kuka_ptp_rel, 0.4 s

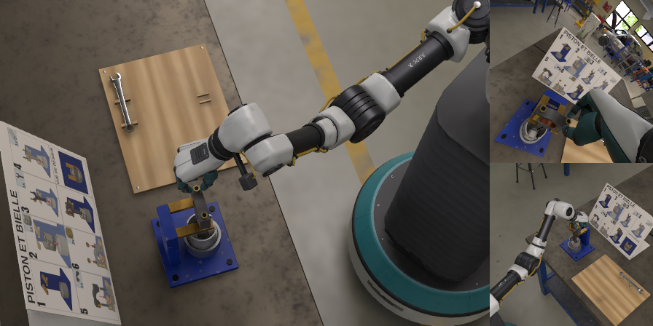R joints 76 9 54 -13 -91 23, 697 -377 231, 0 0 -100, 81 -58 0, 7, tips 15 31 125, 16 62 126, 7 45 70, -10 41 62, -22 41 56. Torso joints 271. Base. Camera 1172 132 1751, -34 -28 -90, -67 74 3

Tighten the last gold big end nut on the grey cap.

GRIP(0.3)
SET_thumb({thumb_x -8.4, thumb_y 8.8, thumb_z 0.5})
SET_index({index_x 9.3, index_y -8.3, index_z -0.3})
